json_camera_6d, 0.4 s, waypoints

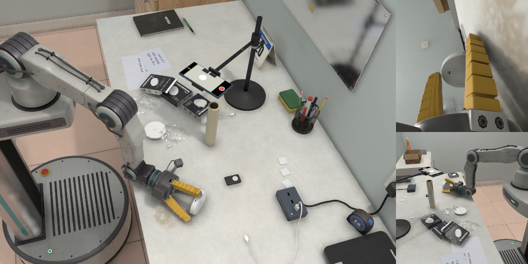R 3 224 1212, 87 45 -22, -11 59 80, 86. Camera 1123, 4 -63 -78
{"arm": {"position": [0.003, 0.224, 1.212], "rotation": [-0.484, 0.669, -0.564, -0.108, 0.594, 0.797], "gripper": 0.086}}

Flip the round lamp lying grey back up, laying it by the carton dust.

{"arm": {"position": [0.002, 0.222, 1.210], "rotation": [-0.485, 0.670, -0.562, -0.442, 0.367, 0.818], "gripper": 0.088}}
